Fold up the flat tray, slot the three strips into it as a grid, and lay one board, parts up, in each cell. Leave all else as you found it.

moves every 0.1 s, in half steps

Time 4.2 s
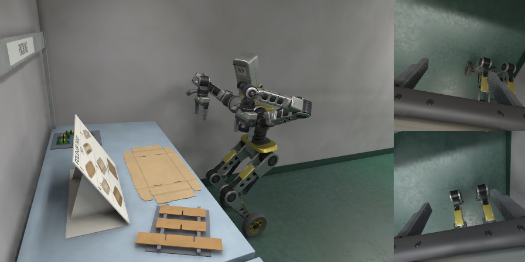C521 R516615606500600500460500592110e511571677 L567609524500600500460500592110e636570535

hold
R500494500 L500494500
R500480500e500482500 L500482500e500482500
R500464500e500464500 L500466500e500464500
R500454500e500456500 L500454500e500456500
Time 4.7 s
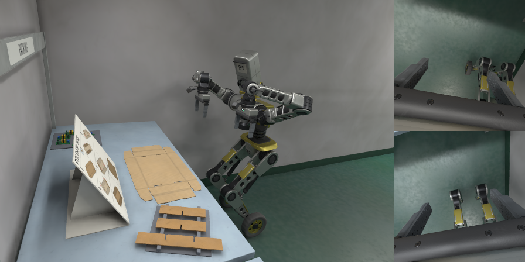C521 R516609606500600500460500592110e511567677 L567603524500600500460500592110e636566535

R500450500e502456499 L500448500e499454503
R500454500e502458499 L500454500e499456503
R500462500e500460500 L500462500e500462500
R500472500e498464501 L500472500e503466496
Re496478502 Le503480496
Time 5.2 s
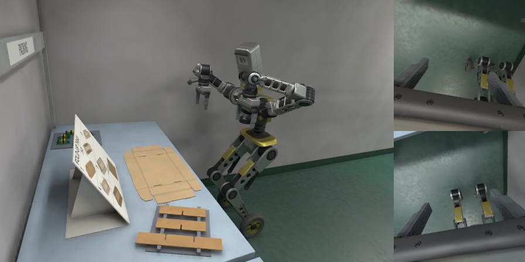C521 R516599606500600500460500592110e511556677 L567592524500600500460500592110e636555535

L500498500
hold
hold
hold
R503494494491508491500
R506486486481516481500
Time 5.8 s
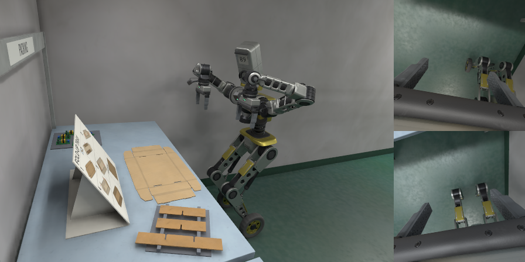C521 R517599606503600497462504593110e510555678 L567592524500600500460500592110e636554535

R506474477470524469500
R506460469461532460500
R505442463455540454500
R503426458453544446500
R495412457453546441500
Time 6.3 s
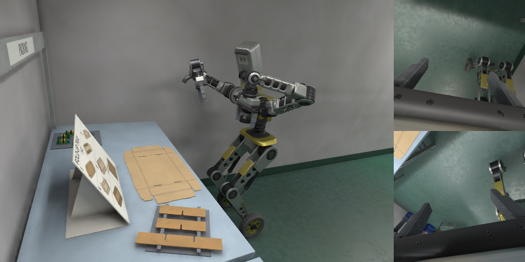C521 R518585597533584456504545589110e504563689 L567592524500600500460500592110e636554535

R488402461455546440500e487522539
R480392466457544439500
R472384469458544438500
R460382476462544436500
R451382481461542435500
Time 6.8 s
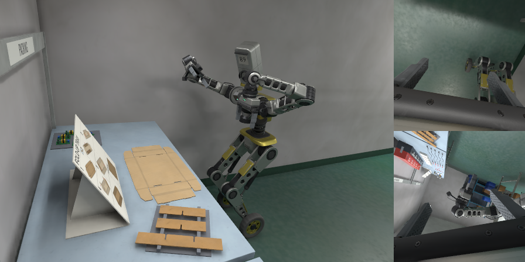C521 R512555588540534415568552552110e501569698 L567592524500600500460500592110e636554535

R440384489462540432500
R428388497462540432500
R417396506462540432500
R407404517462538432500
R397416532461538435500
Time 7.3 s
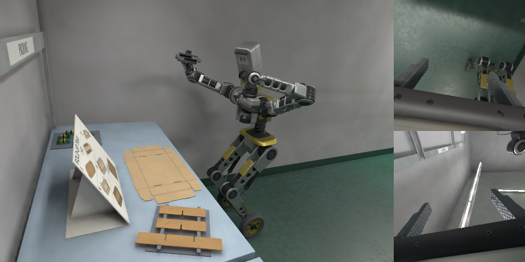C521 R491525588509483402600504508110e502569703 L567592524500600500460500592110e636554535

R387428547460540437500
R385440561457538441500
R385454573457538444500
R384472584460540446500e527456529
R389486593462540450500e524464524
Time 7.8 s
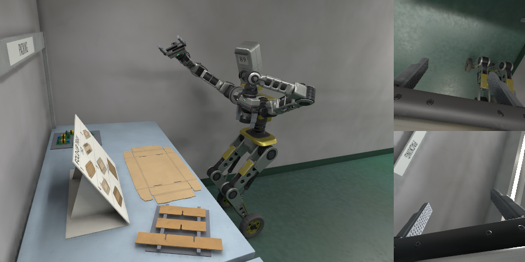C521 R459510605457456421583447484110e507558712 L567592524500600500460500592110e636554535

R393506597464542449500e522470520
R399522599465542446500e519474515
R411546597470542443500
R423564593475540443500
R440584584480538441500
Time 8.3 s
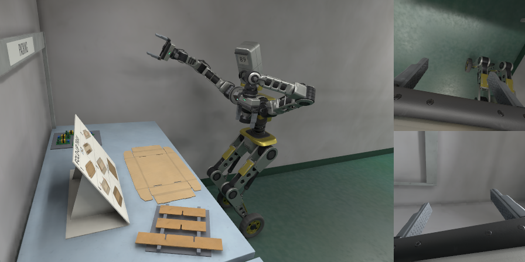C521 R432519632413472459537409483110e512553717 L567592524500600500460500592110e636554535

R455600574484534436500
R478612561489530433500e506492503
R496622552494526433500e505494502
R520630542498522428500e501498502
R542632532503516424500e498502501
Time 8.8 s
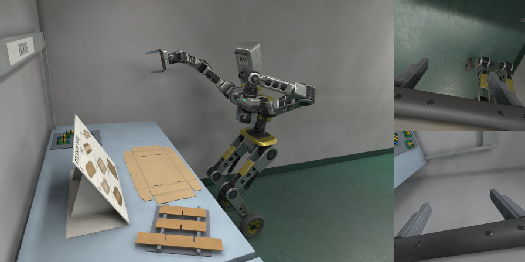C521 R427547648404523484478403489110e513552718 L567592524500600500460500592110e636554535

R566628522506508422500e497504499
R585620516511502422500
R604604513515494422500
R616588513517488421500
R618566517518486427500e495504496
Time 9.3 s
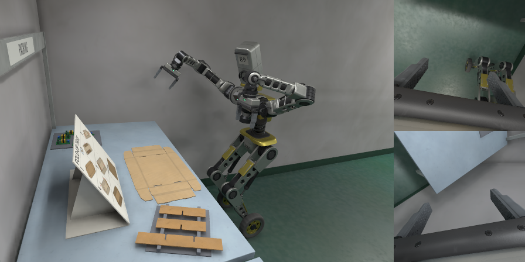C521 R453581654451587495415451479110e511554719 L567592524500600500460500592110e636554535

R610546519518484436500e498502496
R589524518517486450500e498502496
R563512516513488464500e496504497
R532504510506494481500e499500498
R508502502
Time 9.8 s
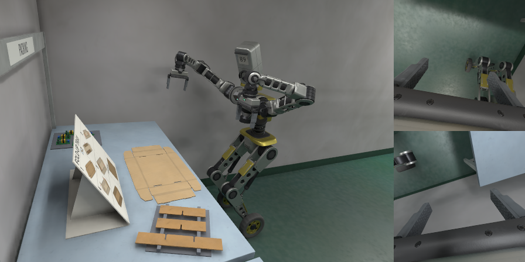C521 R473588659490599504407492465110e511554718 L567592524500600500460500592110e636554535

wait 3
R500500500
hold
L502502499
L505504497503500501500
L507506496505498504500
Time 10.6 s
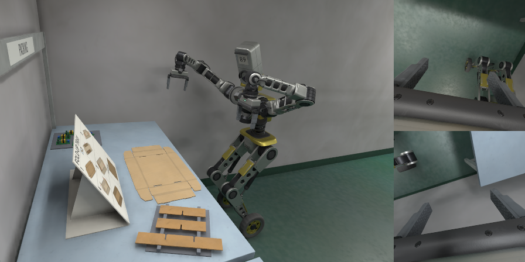C521 R473588659490599504407492465110e511554718 L567593523499600501460498592110e636555535

L511508494505498504500e515512499
L512512493507498505500e518510500
L512516493508498507500e521518498
L512520493511498508500e522526495
L512522496512498510500e521530493
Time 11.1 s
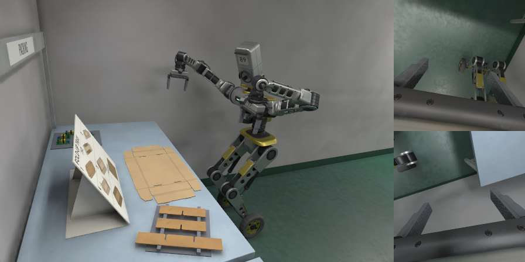C521 R473588659490599504407492465110e511554718 L571597522492599509458488590110e642560534

L510526497515498510500e523534492
L507530501515500510500e520540491
L503534505515502512500e518546491
L497536511518506513500e515550490
L490538515518508513500
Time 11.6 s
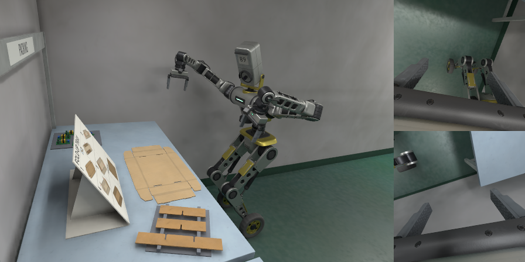C521 R473588659490599504407492465110e511554718 L571606523481595525463469588110e647572532

L482540521518510513500e500554487
L475538529517514516500e495556487
L467536536517520516500e485556485
L461532541515524515500e473552483
L454528545513526516500e465552485
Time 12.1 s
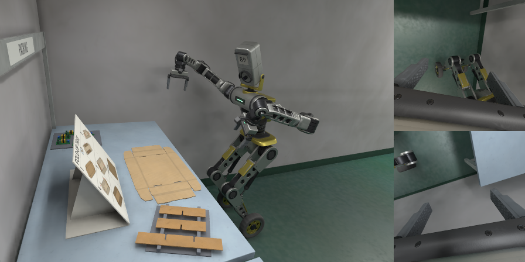C521 R473588659490599504407492465110e511554718 L562616532474586544485452586110e644587528

Re499498498 L448522552508532516500e455548483
L445518559504536516500e448538482
L439512569502542517500e433532484
L442506569499542516500e427520487
L448502568495542516500e432510491
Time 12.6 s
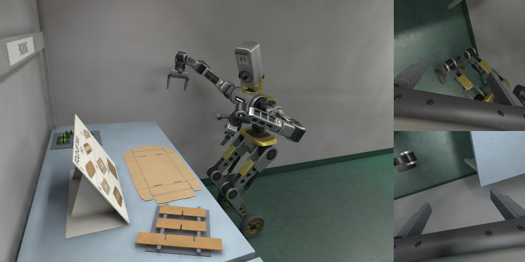C521 R473588659490599504407492465110e511554718 L548620547479582554519449584110e628597523

L451496569491542514500e428494493
L455494569488542511500e426484496
L462492565486542512500e426478501
L469492562483540511500e434470503
Re499498498 L473492555481538510500e438460508
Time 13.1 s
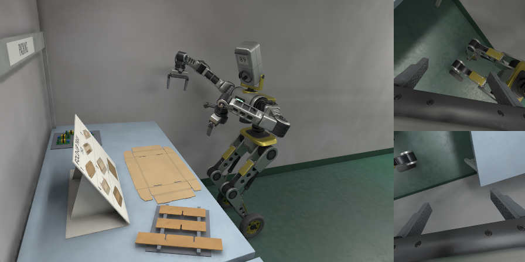C521 R473588659490599504407492465110e511554718 L536618566491586549557464574110e608592523

L476492549477536508500e443450512
L481492542474534507500e445452516
L486490534476532506500e455450517
L489492526476528506500e463444520
L490494519475524504500e468446521
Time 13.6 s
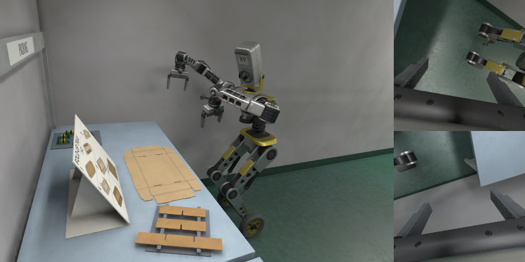C521 R473588659490599504407492465110e511554718 L531616577499596529580484557110e594578527

L491494514477522503500e473452521
L493494508479518502500e480452522
L496494505479516502500e484454522
L496494502480514501500e488462520
L497494499485510501500
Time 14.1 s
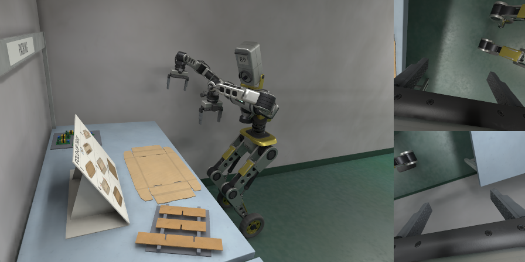C521 R473588659490599504407492465110e511554718 L530614579500600507590497544110e588565533

L498496496487508500500e494474514
L498496496489506501500
L500496500494504501500
L500500500497502499500
hold
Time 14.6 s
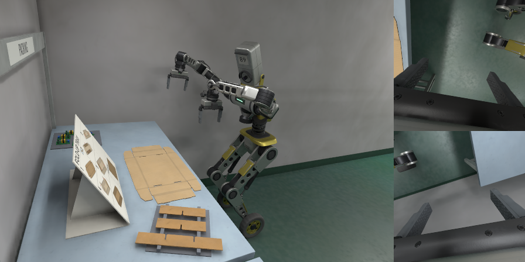C521 R473588659490599504407492465110e511554718 L529614578500600500592500540110e587562535

hold
hold
B503500501
B512500503
L499500498 B524500506
Le503494501 B536500509
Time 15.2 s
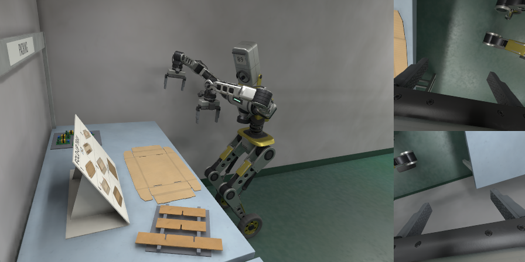C521 R467588655490599503407492464110e506554715 L524613574500600500591500541110e583562533

B545501512
B553501514
B558501515
B562501516
B563501517
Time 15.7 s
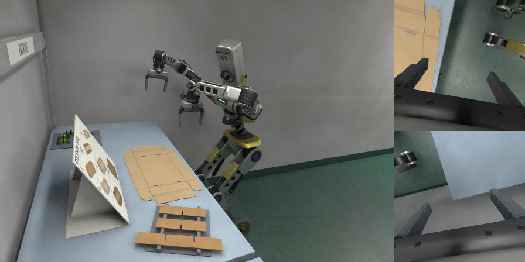C521 R439588633490599503409492459110e475554697 L500614556500600500589500547110e563561519

B562501517
B559501516
B554500514
B546500512
B537501510
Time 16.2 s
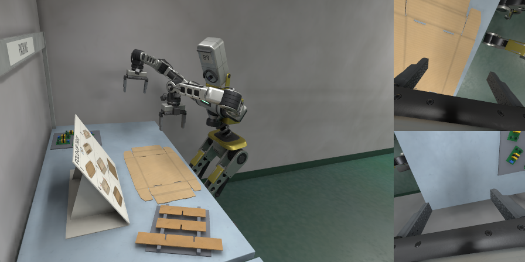C521 R412588611490599503412492454110e445554676 L478614538500600501586499551110e543561504

B526501507
B515500504
L501498502498500501500
hold
hold
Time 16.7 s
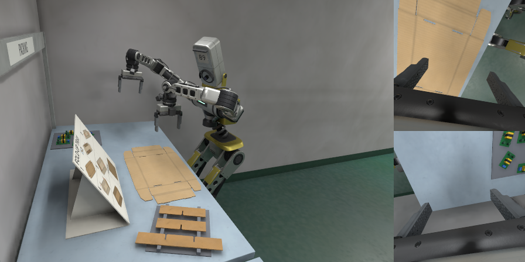C521 R408588607489599502412492453110e437554671 L475613535500600500585500552110e538561500

hold
hold
R517516473496500500478 L481514481502502504463
R538534444490500498460 L459530461503504505460
R549548422487498498467 L441546441505504509460
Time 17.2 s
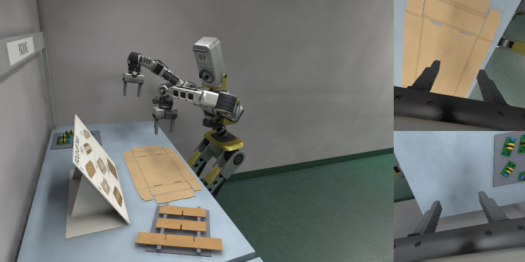C521 R414593599490599497412490453066e437555669 L468618529497600502586502551059e537563499

R554554415485498497474e491508466 L429552431506506511460e480536492
R559554410485500497500e493506461 L427556426506506511460e476536497
R559554410485500497478e492510455 L425556427507506512469e469540501
R559556410485498497500e492516450 L425558427507506512500e463542504
R559556410484498495479e494516446 L425556427505506513500
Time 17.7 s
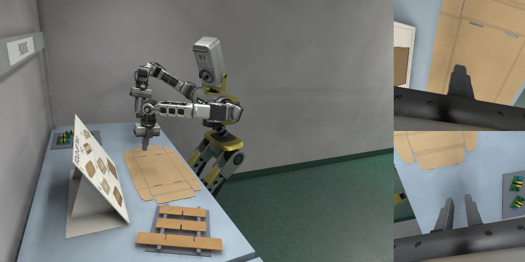C521 R430608574493598484413486454008e434558657 L448634508487599509589507546000e528574499

R559554410482500496500 L423556428505506513500
R559554410483500498500 L427554430505506513500
R558554408483498498500 L441546443503504510500
R558554408483498498500e506522431 L459534461502504508500
R559554410485500497500e513520430 L478516480
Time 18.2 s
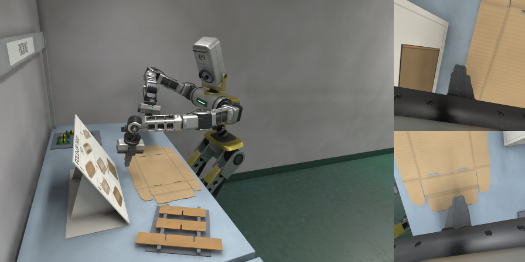C521 R447624550496595469412482455000e435564639 L433646493480597513590513542000e514587505

R559554410485500497500e516526428 L492504493
R559554410483498498500e520534426
R557554411483498498500e523536429
R553562416483500498500e527540431
R545570426486500499500e528546438
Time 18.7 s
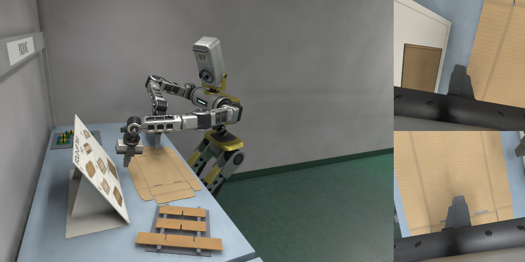C521 R463640526500590456412479458000e441573619 L433646493479597513590514542000e513587505

R528572451491500500500e521544455
R512566476496500500500e511540474
R502550492e503528489
R498534496e502518495
R498522496e503510494
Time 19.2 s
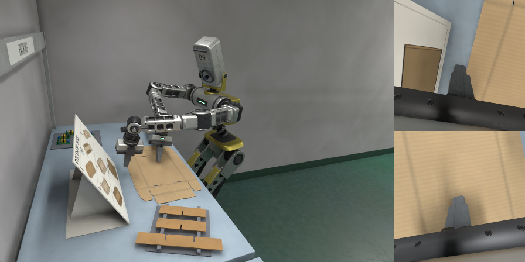C521 R466652521500588453412478458000e444582612 L433645493479597513590514542000e513587505

R498524496e503512494 L500502500
R498526496
hold
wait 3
L497504495
hold
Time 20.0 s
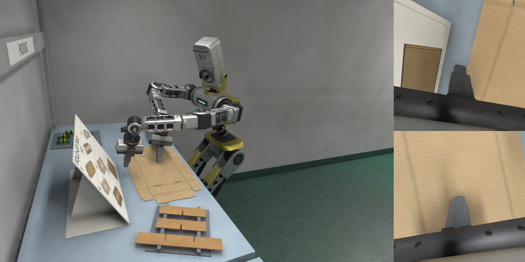C521 R466652521500588452412477458000e444582612 L433646493479597513590514542000e513588505

hold
hold
R497530495 L498526496
R496534493 L498546496
L498546496
L498534496
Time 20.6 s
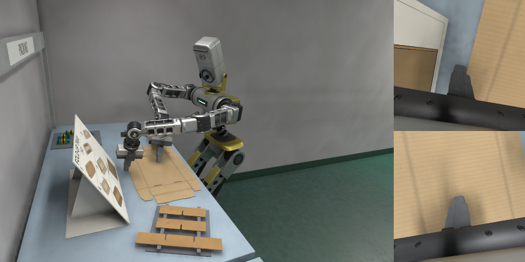C521 R466652521500588452412477458000e444582612 L433652493479597513590514542000e513591506

L498520496
L501510497
L507510501
R494534492 L514510504
R491534491 L515510503e516490487
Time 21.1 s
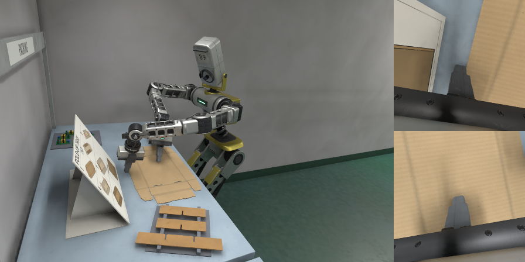C521 R466652521500588453412478458000e444583612 L434653493478597512590515542000e515592504

R490534490 L510506502
L509502500
L507494501504500495500
L510488502506500490500
L513484502508500485500
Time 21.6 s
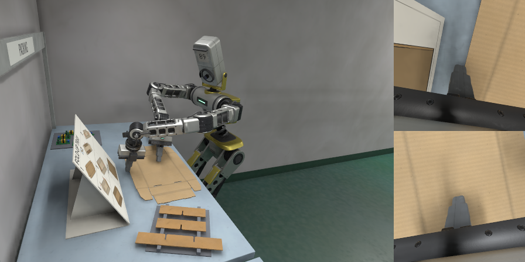C521 R466652521501588453412479458000e444582612 L434652494478597513589515543000e515590504

L516482505508500480500
L522480507509500479500
L524478512510502481500
L530482514510502481500
R488534490 L533486514509500479500
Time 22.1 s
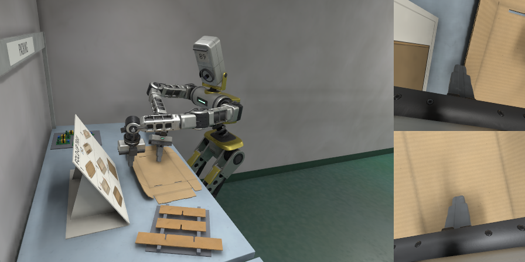C521 R466652521501588453412479458000e444582612 L438645495491598519590500543000e511587507

L535492515509500479500
L538504516
L542516519
L550526521e555496462
L552530522e554496465
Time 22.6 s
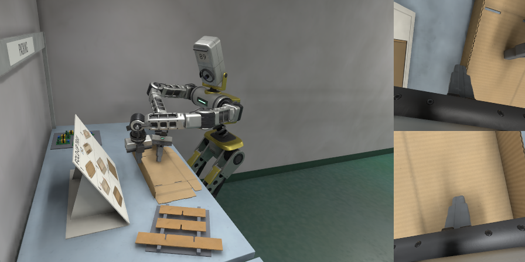C521 R466652521501588453412478458000e444583612 L448643500498598522590492543000e519585502

L551540520e548506470
L542544516e538510478
R488534490 L533538512e528508485
L531536511
hold
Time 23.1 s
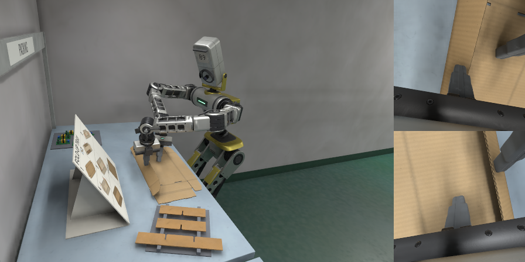C521 R466652521501588453412479458000e444583612 L454648503495598521590495543000e528585497

L524530507507502487500
R490532494 L510514502
R494528494 L492492493
R495528496 L466464479
L448446471
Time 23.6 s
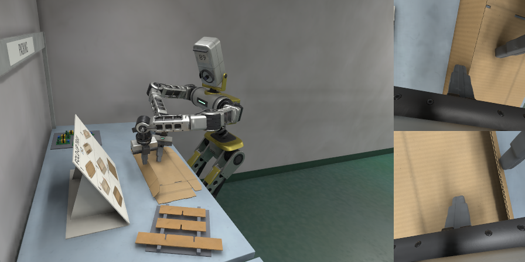C521 R466652521500588453412478458000e444583612 L451644501499597523590490542000e522585500

L461462482
L486488494
L497502495
hold
hold
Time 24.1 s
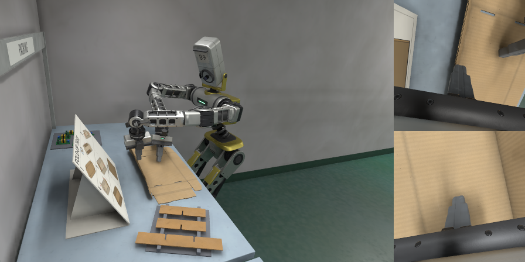C521 R466652521500588453412478458000e444582612 L446639499500597523590490542000e516584504

hold
hold
L495518496494500510540
L494534497490500519540
L498542496494500514540e530506480
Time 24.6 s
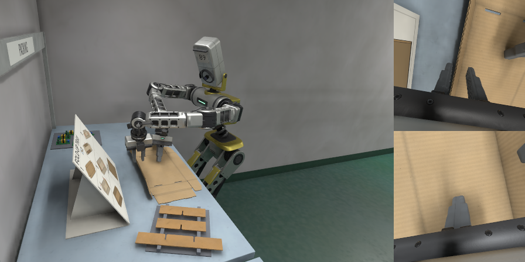C521 R466652521500588452412478458000e444583612 L446642499493598519590498543040e520584501

L502540499
L504524500503500501488
L507510501502500499460
L507504501500500500461
L507506501
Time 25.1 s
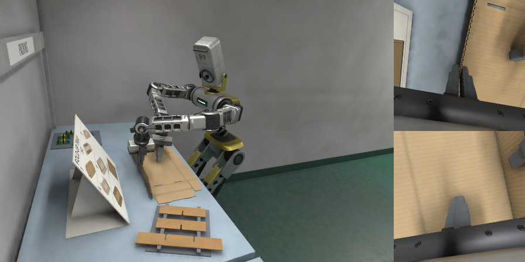C521 R466652521500588452412477458000e444582612 L448647500491598519591500542003e523585499

hold
R495524496
R495498496
R496466497 L495506498
R498436505502500499500 L487506509
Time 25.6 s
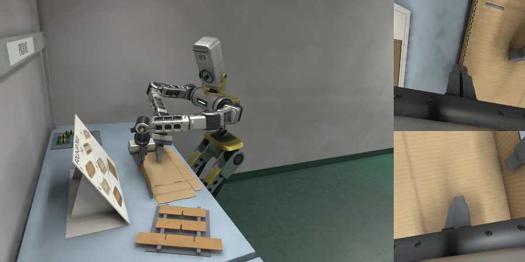C521 R466649520500588453412478458000e444581612 L448647500492598519590499543002e523585499

R503430523505500497500e493456522 L476506524
R509440563515502490500e483452541 L463506545
R517452604525502482500 L454506558
R520466627530502480500 L449506566
R523482633532502479500 L449506566
